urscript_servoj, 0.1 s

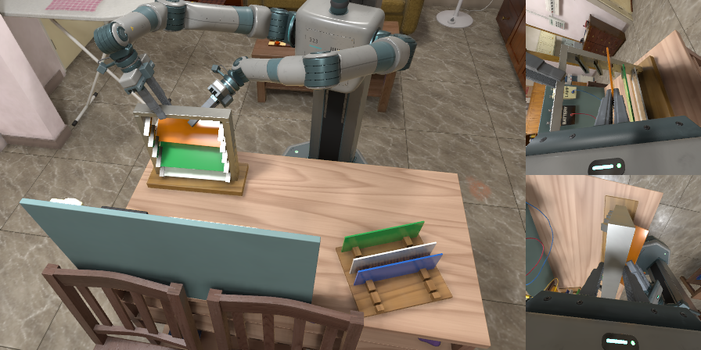R joints 115 39 -100 58 -55 104 -87, 681 -331 332, -11 33 -94, -94 -35 -1, 44. L joints 109 -15 -107 100 -141 75 43, 599 -302 221, 82 -37 -44, -53 -19 -82, 5. Torso joints 603. Base. Camera 1347 416 1110, -56 -33 -76, -47 88 -4
servoj([2.0073, 0.6889, -1.7535, 1.0062, -0.9684, 1.8175, -1.5148]) # right
rq_move(168) # right
servoj([1.9107, -0.2595, -1.8632, 1.7441, -2.4671, 1.3045, 0.7471]) # left
rq_move(246) # left
set_torso([0.603])
set_base([0.000, 0.000, 0.0000])

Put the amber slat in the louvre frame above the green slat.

servoj([2.0015, 0.6965, -1.7593, 1.0244, -0.9774, 1.8067, -1.5084]) # right
rq_move(188) # right
servoj([1.8743, -0.2451, -1.9035, 1.6892, -2.4910, 1.2644, 0.7254]) # left
rq_move(255) # left
set_torso([0.602])
set_base([0.000, 0.000, 0.0003])
